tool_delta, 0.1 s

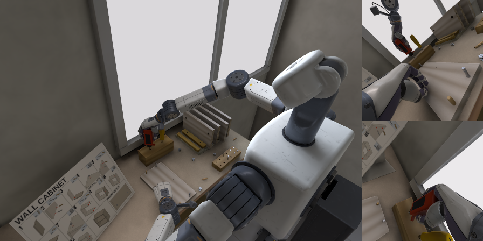R -132 875 910, -2 100 1, -98 -2 21, 37, tips 11 23 124, 22 73 125, 5 76 126, -13 69 121, -28 71 109. L -39 998 670, -10 90 42, 21 43 -88, 2, tips 15 -39 123, 24 -56 125, 6 -56 125, -10 -41 66, -21 -39 59. Base. Camera 1031, 2 64 77, 100 -4 0

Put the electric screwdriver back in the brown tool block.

R500501500500500500504t500497500i500503500m500503500r500503500l500503500 L499506507499500500518t499519504m500500500r500500499l500500500 B500500500
